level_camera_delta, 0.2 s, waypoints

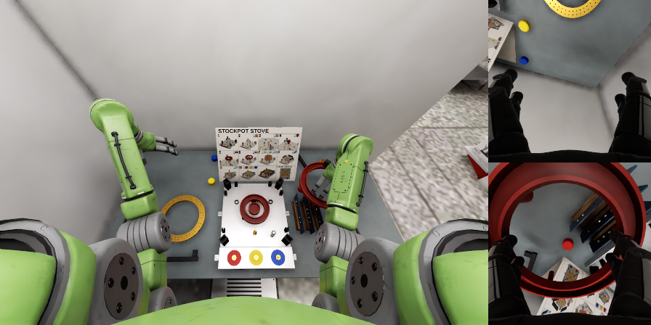R 355 666 345, 1 100 0, -71 1 -71, 126, tips 18 -81 142, 18 66 148, -18 65 147, -18 -81 142. L -351 519 397, -9 96 26, -94 0 -33, 126, tips 18 81 143, 18 -81 143, -18 -81 143, -18 81 142. Base. Head 0 55. Camera 836, 0 82 57, 100 0 0

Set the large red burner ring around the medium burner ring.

R455496508500523501499t502471478i500532484m500532484r500478486 L498500499500500500500i500500500m500499500r500500500 B500500500
